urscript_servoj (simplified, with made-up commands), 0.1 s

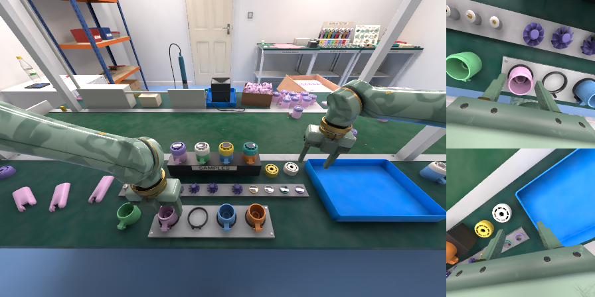R joints 129 50 -119 96 -104 92 -147, 568 -298 94, -1 0 -100, -34 -94 0, 66. L joints 131 38 -125 129 114 -74 104, 423 159 47, 0 -1 -100, -3 -100 1, 62. Torso joints 167. Base. Head 0 42. Camera 232 0 455, 74 0 -67, 0 -100 0
right: servoj([2.2428, 0.8650, -2.0686, 1.6675, -1.8217, 1.6103, -2.5587])
right: rq_move(101)
left: servoj([2.2927, 0.6574, -2.1857, 2.2555, 1.9864, -1.2881, 1.8143])
left: rq_move(112)
set_torso([0.167])
set_base([0.000, 0.000, 0.0000])
set_head([0.0012, 0.7336])

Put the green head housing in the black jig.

right: servoj([2.2435, 0.8658, -2.0687, 1.6691, -1.8220, 1.6107, -2.5580])
left: servoj([2.3694, 0.6748, -2.1606, 2.2627, 2.0972, -1.3305, 1.7868])
set_base([0.000, 0.000, -0.0001])
set_head([0.0026, 0.7335])
